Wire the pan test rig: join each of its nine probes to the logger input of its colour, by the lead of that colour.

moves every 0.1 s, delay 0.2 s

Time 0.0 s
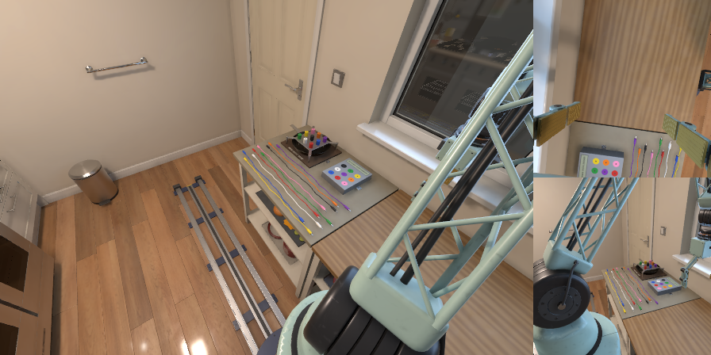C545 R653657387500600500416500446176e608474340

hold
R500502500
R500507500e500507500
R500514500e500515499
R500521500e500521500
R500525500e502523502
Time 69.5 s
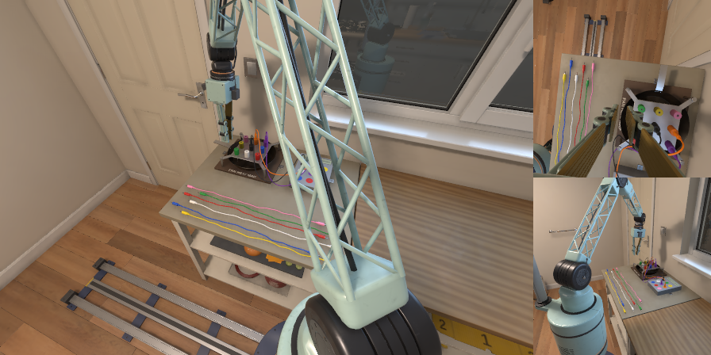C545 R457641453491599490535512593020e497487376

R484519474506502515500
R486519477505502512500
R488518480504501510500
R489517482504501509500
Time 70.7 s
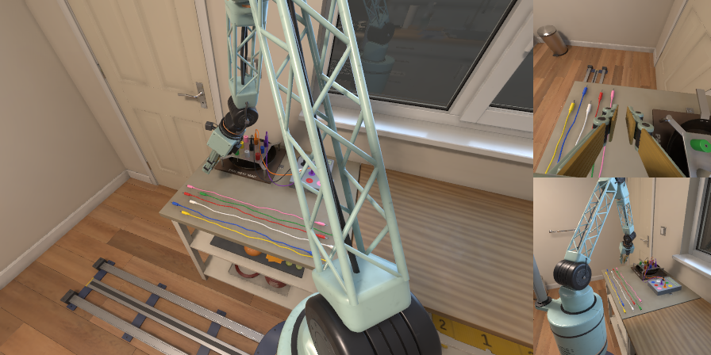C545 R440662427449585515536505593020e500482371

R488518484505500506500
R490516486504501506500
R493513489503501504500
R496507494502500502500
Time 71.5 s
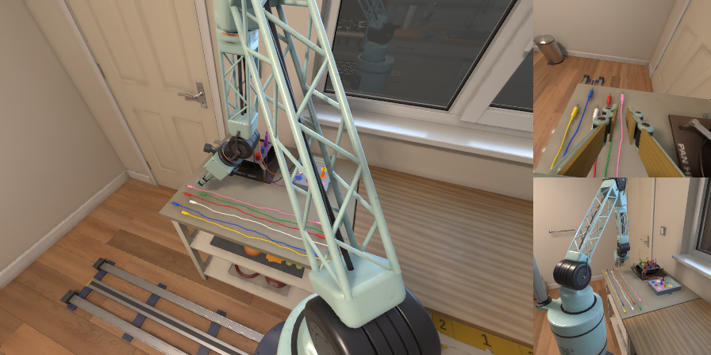C545 R433672418441577524537500593020e492491378

R481513508504498511500
R473519512505498514500
R472519512505498516500
R477518509504498513500
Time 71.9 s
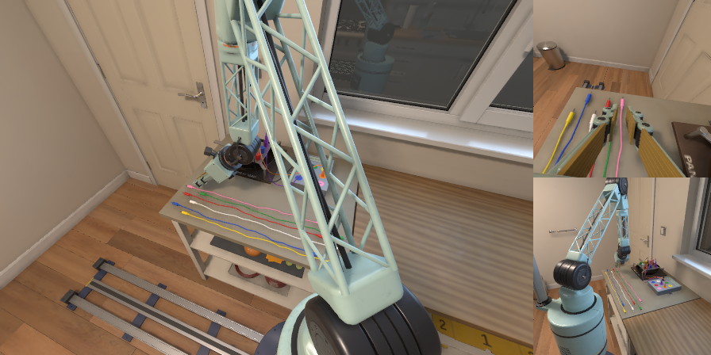C545 R428676420433570525535500594020e491497383

R486515507503499508500
R492511503502500504500
R494512502501500502500
R496508501
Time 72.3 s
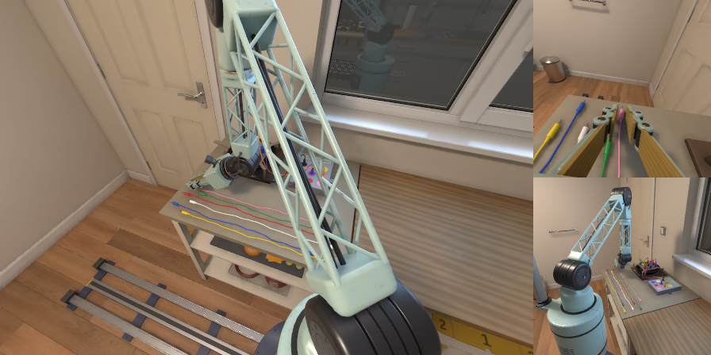C545 R419682424424559527533500594020e487514395

hold
hold
R500500500500500500480
hold
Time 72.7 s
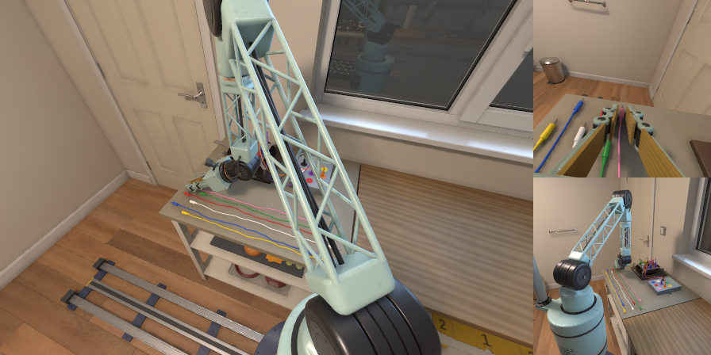C545 R418685424423558527533500594020e485518398

hold
hold
hold
hold
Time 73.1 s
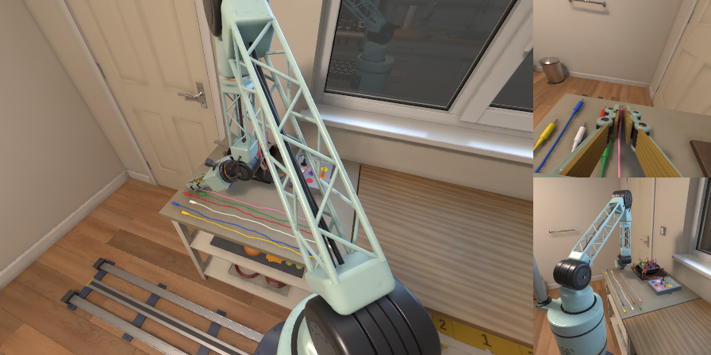C545 R418685424423558527533500594011e485518398

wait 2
R500487501499500496500
R501474503497500492500
R505466507493499489500
R509465515491498488500
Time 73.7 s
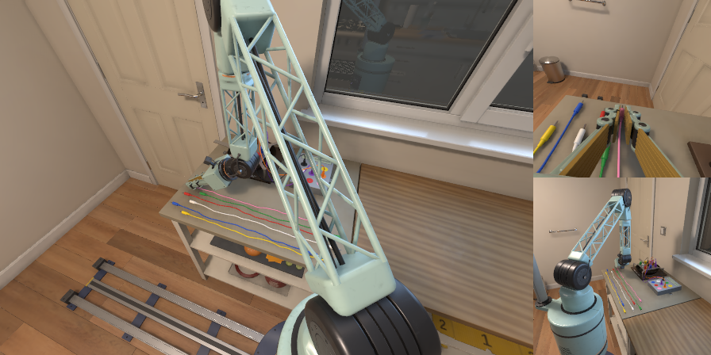C545 R418682424424560526533500594010e485516396

R514470519491497489500
R516477520492497491500
R516484521493498494500
R516486521493498496500
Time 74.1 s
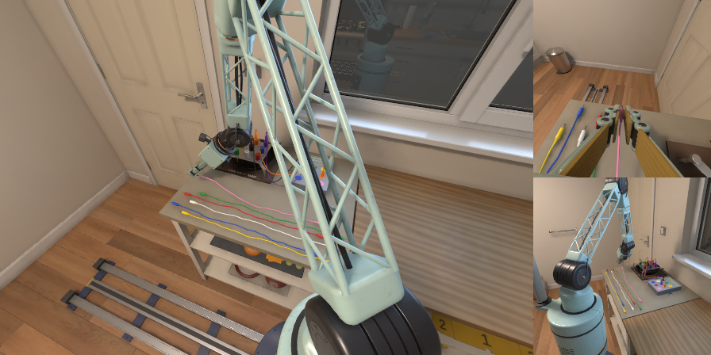C545 R422668431434573516531507595010e492496383

R516486521493498496500
R517486521492498496500
R518486521492498495500
R520486524492498495500
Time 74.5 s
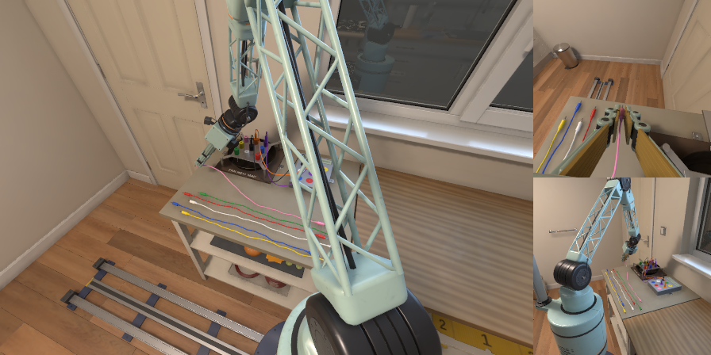C545 R430662440439579505528516595010e499492381

R520485525491497494500
R523484528491497492500
R525483532491497489500
R526484534491497487500
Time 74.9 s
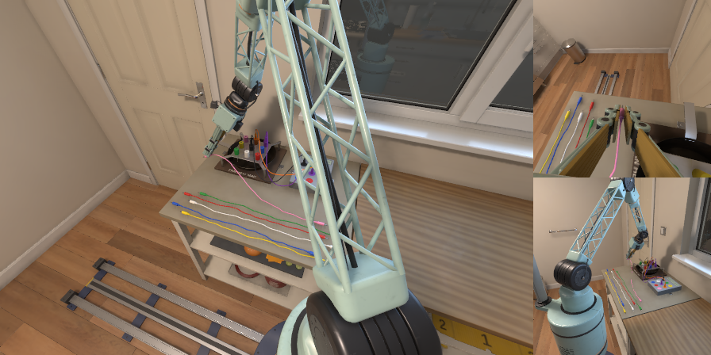C545 R438655450446584492526526593010e505493384

R527486537491497483500
R528487539493497479500
R528490539495497473500
R526495538498496469500
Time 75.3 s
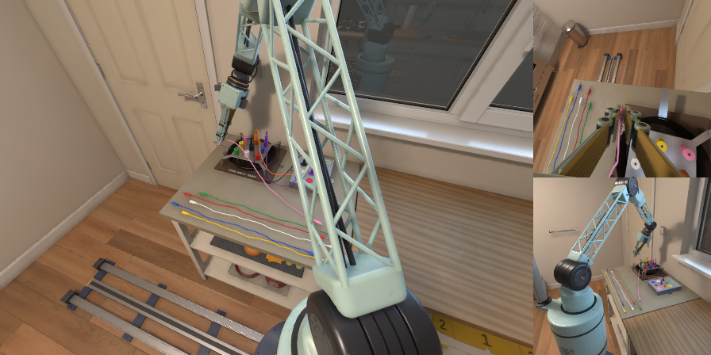C545 R451648466465591478528533590010e506500391

R522500537501495466500
R520503534503495464500
R517506530504495464500
R514509526504495468500
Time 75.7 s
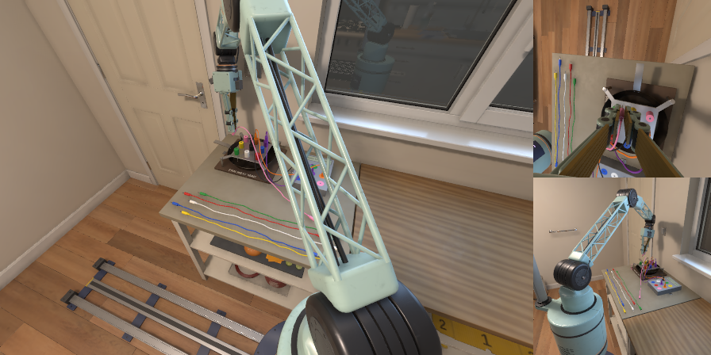C545 R462645482507596473536522591010e495517400

R512512522503496472500
R509517515501497479500
R505522508501497487500
R502517502500497493500
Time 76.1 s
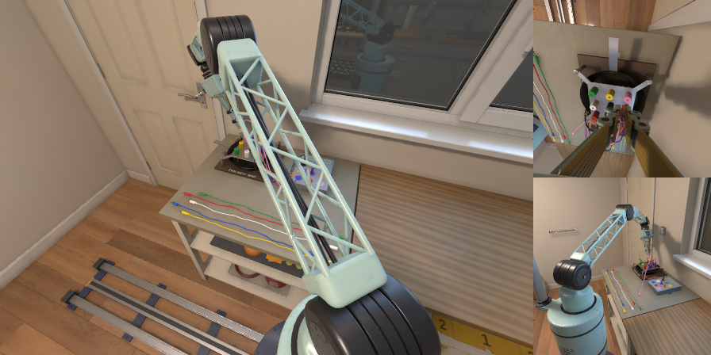C545 R469648494546586478538503593010e478541407

R499508499
hold
R499500499500500501500
R499501499
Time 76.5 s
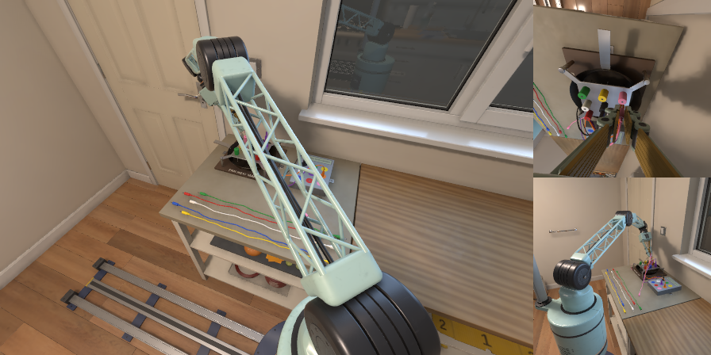C545 R470653495555581480535499594010e473553410

R499503499
R499506499
R500507499
R500506499
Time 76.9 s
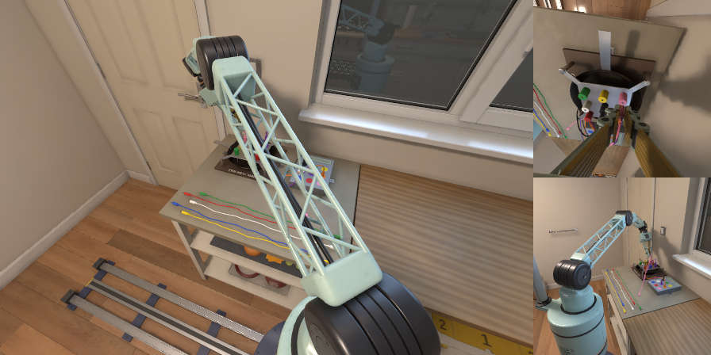C545 R470654495554582480536500593010e473552409

R500505500
R499505500
R499507500
R500509500
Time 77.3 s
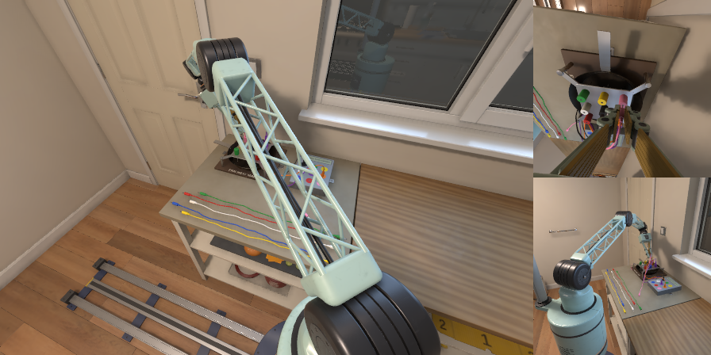C545 R470656495554582480536500593010e472554410

R500511500
R500511500
R500513499
R500514499
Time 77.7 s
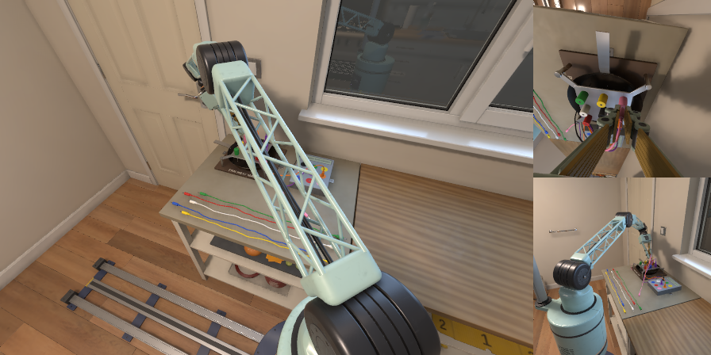C545 R470658495555581479536499593010e472556410

hold
hold
R500505500
R500501500
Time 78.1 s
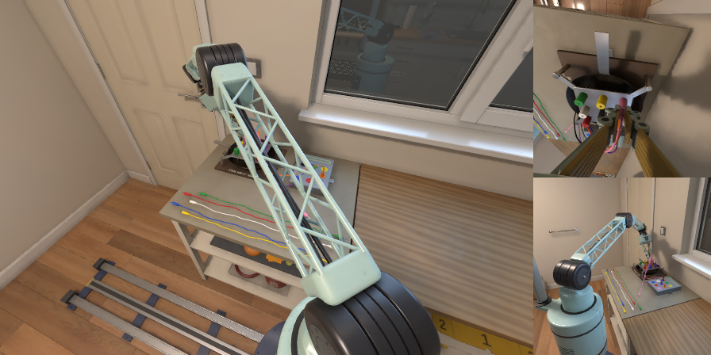C545 R470660495556581480535499594010e471557411

R501499499
hold
hold
hold
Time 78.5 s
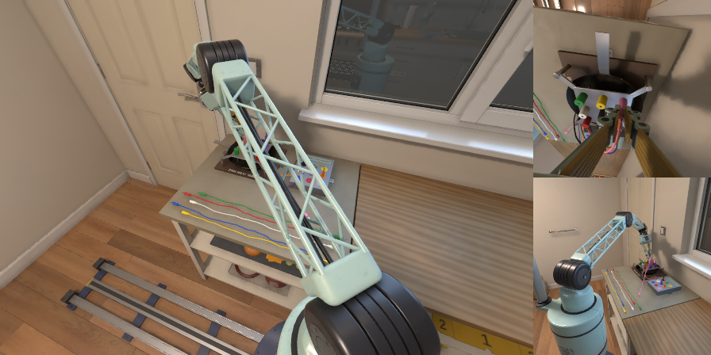C545 R470659495554582480535499594010e472555410

R500500500500500499510
hold
hold
hold
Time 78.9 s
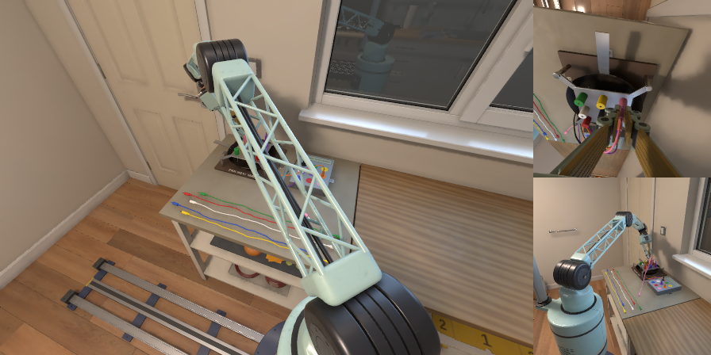C545 R470659495554582480535499594017e472554410

R498493500
R496481501
R494465500498499501500
R494451497496496502500
